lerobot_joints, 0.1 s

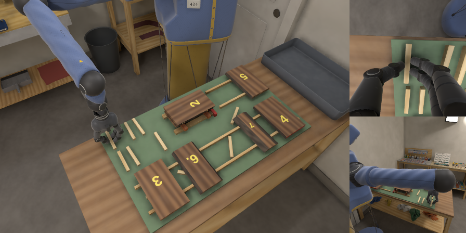R joints 112 65 -127 107 -71 3 16, 673 -526 35, 0 0 -100, -39 92 -1, 11, tips 0 -19 177, 15 15 178, -15 15 178. Torso joints 707. Base. Camera 1326 -326 1032, -59 9 -80, 14 99 1
{"j1.pos": 112.3, "j2.pos": 65.2, "j3.pos": -127.2, "j4.pos": 106.7, "j5.pos": -71.4, "j6.pos": 3.3, "j7.pos": 16.5, "grip.pos": 8, "thumb_x.pos": 0.0, "thumb_y.pos": -18.6, "thumb_z.pos": 177.1, "index_x.pos": 15.2, "index_y.pos": 15.5, "index_z.pos": 178.3, "middle_x.pos": -15.2, "middle_y.pos": 15.3, "middle_z.pos": 178.1, "t1.pos": 706.9, "forward.pos": 0.0, "left.pos": 0.0, "turn_left.pos": 0.0}

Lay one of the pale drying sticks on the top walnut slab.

{"j1.pos": 112.8, "j2.pos": 65.3, "j3.pos": -126.9, "j4.pos": 106.8, "j5.pos": -72.1, "j6.pos": 3.9, "j7.pos": 16.4, "grip.pos": 0, "thumb_x.pos": 0.0, "thumb_y.pos": 0.4, "thumb_z.pos": 168.1, "index_x.pos": 15.2, "index_y.pos": 1.5, "index_z.pos": 172.4, "middle_x.pos": -15.2, "middle_y.pos": 1.3, "middle_z.pos": 172.1, "t1.pos": 706.9, "forward.pos": 0.0, "left.pos": 0.0, "turn_left.pos": 0.0}
